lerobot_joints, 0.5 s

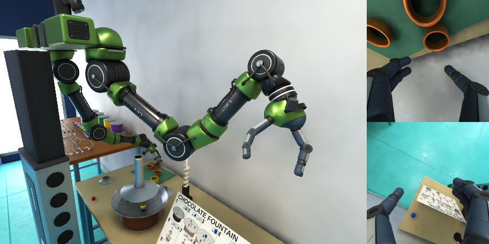R joints 75 51 93 -19 -107 148, 138 -827 600, -52 -4 -85, -38 91 19, 97, tips 0 -58 146, 12 56 147, -12 56 147. L joints -6 14 59 -35 -30 -89, 663 145 83, 41 -36 -84, 66 75 0, 65, tips 0 42 145, 12 -41 147, -12 -40 146. Torso joints 738. Base. Camera -315 -952 810, 72 63 -28, 66 -75 2
{"right_j1.pos": 74.8, "right_j2.pos": 50.9, "right_j3.pos": 92.6, "right_j4.pos": -18.8, "right_j5.pos": -107.0, "right_j6.pos": 147.5, "right_grip.pos": 77, "right_thumb_x.pos": 0.0, "right_thumb_y.pos": -57.6, "right_thumb_z.pos": 145.7, "right_index_x.pos": 11.5, "right_index_y.pos": 56.4, "right_index_z.pos": 146.9, "right_middle_x.pos": -11.5, "right_middle_y.pos": 56.2, "right_middle_z.pos": 146.6, "left_j1.pos": -6.1, "left_j2.pos": 14.2, "left_j3.pos": 58.9, "left_j4.pos": -34.9, "left_j5.pos": -29.8, "left_j6.pos": -89.0, "left_grip.pos": 52, "left_thumb_x.pos": 0.0, "left_thumb_y.pos": 41.8, "left_thumb_z.pos": 145.2, "left_index_x.pos": 11.5, "left_index_y.pos": -40.7, "left_index_z.pos": 146.7, "left_middle_x.pos": -11.5, "left_middle_y.pos": -40.4, "left_middle_z.pos": 146.4, "t1.pos": 738.0, "forward.pos": 0.0, "left.pos": 0.0, "turn_left.pos": 0.0}

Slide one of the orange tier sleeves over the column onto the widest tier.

{"right_j1.pos": 74.8, "right_j2.pos": 51.6, "right_j3.pos": 92.5, "right_j4.pos": -18.8, "right_j5.pos": -107.5, "right_j6.pos": 147.3, "right_grip.pos": 77, "right_thumb_x.pos": 0.0, "right_thumb_y.pos": -58.6, "right_thumb_z.pos": 145.6, "right_index_x.pos": 11.5, "right_index_y.pos": 56.9, "right_index_z.pos": 146.9, "right_middle_x.pos": -11.5, "right_middle_y.pos": 57.1, "right_middle_z.pos": 146.9, "left_j1.pos": -6.1, "left_j2.pos": 13.9, "left_j3.pos": 60.4, "left_j4.pos": -33.8, "left_j5.pos": -30.7, "left_j6.pos": -90.4, "left_grip.pos": 52, "left_thumb_x.pos": 0.0, "left_thumb_y.pos": 41.5, "left_thumb_z.pos": 145.2, "left_index_x.pos": 11.5, "left_index_y.pos": -40.5, "left_index_z.pos": 146.7, "left_middle_x.pos": -11.5, "left_middle_y.pos": -40.2, "left_middle_z.pos": 146.4, "t1.pos": 724.6, "forward.pos": 0.0, "left.pos": 0.0, "turn_left.pos": 0.0}
